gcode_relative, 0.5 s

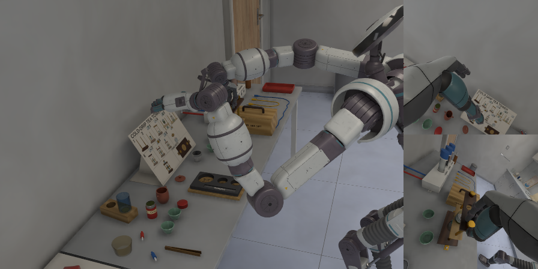R 796 183 275, 0 0 -100, 18 -98 0, 16, tips 17 39 153, 34 73 154, 9 78 155. L 618 672 518, 76 -44 -49, -50 -86 0, 119, tips 21 14 152, 30 -130 154, 6 -130 154. Base. Camera -613 1602 1189, 67 -58 -47, -68 -72 -8

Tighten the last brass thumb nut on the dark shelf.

T1 G91 G1 X0.7 Y0.3 Z-0.5 A-0.1 B0.0 C-9.0 S1.2
T1 M100 (thumb) 1.1 -0.3 0.0
T1 M100 (middle) -0.1 -1.3 -0.9
